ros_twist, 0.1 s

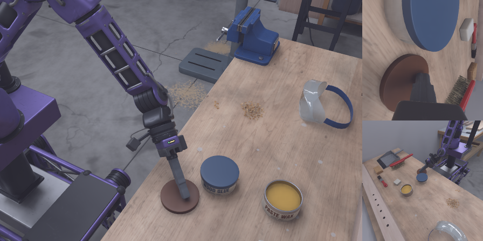R 596 56 26, 62 -45 -65, 53 -38 76, 0. Camera 807 -361 746, -33 62 -71, 88 47 0

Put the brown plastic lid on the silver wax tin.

twist: {linear: {x: -0.104, y: 0.004, z: -0.002}, angular: {x: 0.00, y: 0.00, z: 0.00}}
gripper: {position: 0.000}
